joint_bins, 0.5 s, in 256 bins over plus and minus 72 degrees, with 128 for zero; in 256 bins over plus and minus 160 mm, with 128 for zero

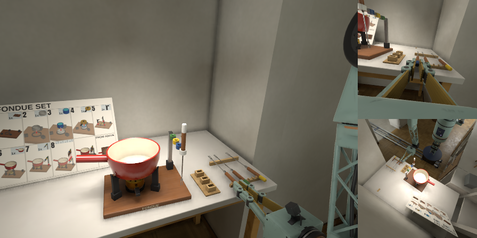R joints 21 82 113 -21 -99 -6, 897 -206 741, 100 0 -8, 0 -100 0, 12. Torso joints 161. Camera 462 223 1200, 87 -36 -34, -37 -93 3

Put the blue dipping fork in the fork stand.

127 111 140 130 144 131 0 128
